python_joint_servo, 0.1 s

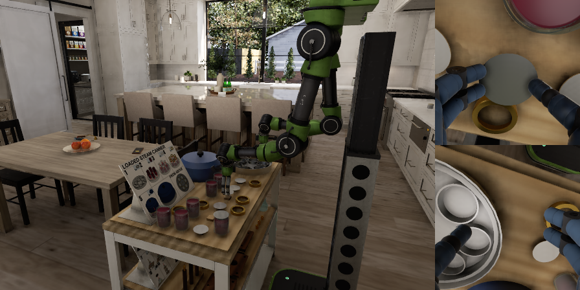R joints 4 -17 109 -35 -75 -113, 376 -303 949, -1 2 -100, -39 92 2, 76, tips 0 -47 146, 12 46 147, -12 46 147. L joints -15 4 74 39 -64 103, 475 48 867, 0 1 -100, 19 -98 -1, 44, tips 0 31 145, 12 -30 146, -12 -31 147. Torso joints 828. Base. Camera 16 1293 1516, 36 -88 -29, -92 -38 0
right.servo_j([0.078, -0.297, 1.903, -0.612, -1.309, -1.978])
right.gripper.move(0.076)
right.move_thumb(0.000, -0.047, 0.146)
right.move_index(0.012, 0.046, 0.147)
right.move_middle(-0.012, 0.046, 0.147)
left.servo_j([-0.269, 0.077, 1.286, 0.689, -1.116, 1.797])
left.gripper.move(0.044)
left.move_thumb(0.000, 0.031, 0.145)
left.move_index(0.012, -0.030, 0.146)
left.move_middle(-0.012, -0.031, 0.147)
torso.move(0.828)
base.move(0.000, 0.000, 0.000)

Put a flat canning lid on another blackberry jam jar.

right.gripper.move(0.077)
right.move_thumb(0.000, -0.048, 0.146)
left.servo_j([-0.222, 0.046, 1.454, 0.646, -1.218, 1.900])
left.gripper.move(0.029)
left.move_thumb(0.000, 0.021, 0.142)
left.move_index(0.012, -0.023, 0.145)
left.move_middle(-0.012, -0.023, 0.145)
